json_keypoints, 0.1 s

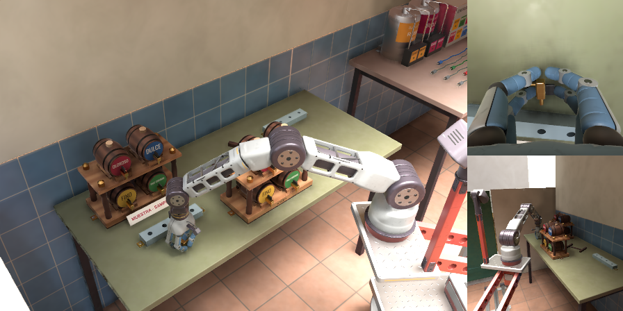R 1027 -3 15, -1 0 -100, 69 72 0, 5, tips 19 -13 144, 18 8 142, -18 21 146, -18 -21 146. Base. Camera 925 1134 1329, -5 -78 -63, -100 6 0
{"arm": {"points": [1027.7, -2.5, 134.9, 1018.3, -11.5, 14.9, 1035.7, 6.4, 14.8], "thumb": [18.6, -13.3, 143.9], "index": [18.4, 7.6, 142.0], "middle": [-18.4, 21.3, 146.4], "ring": [-18.4, -21.4, 146.3]}, "base": [0.0, 0.0, 0.000]}

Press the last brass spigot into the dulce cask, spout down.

{"arm": {"points": [1026.1, -4.0, 135.5, 1017.8, -14.6, 15.5, 1033.2, 6.2, 15.4], "index": [18.4, 8.7, 143.0], "middle": [-18.4, 6.9, 141.5], "ring": [-18.4, -7.4, 141.3]}}
